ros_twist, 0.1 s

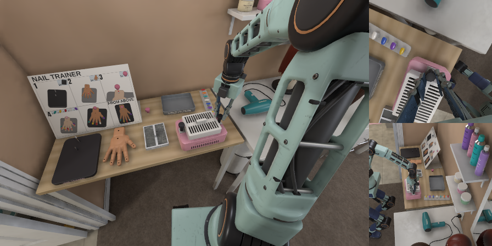R 466 -61 125, -1 0 -100, -63 -77 1, 25. Base. Camera -2 131 601, 66 -3 -75, -5 -100 0

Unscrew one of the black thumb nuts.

twist: {linear: {x: 0.000, y: 0.000, z: 0.000}, angular: {x: 0.00, y: -0.02, z: 1.88}}
gripper: {position: 0.021}
cmd_vel: {linear: {x: 0.000, y: 0.000}, angular: {z: 0.00}}
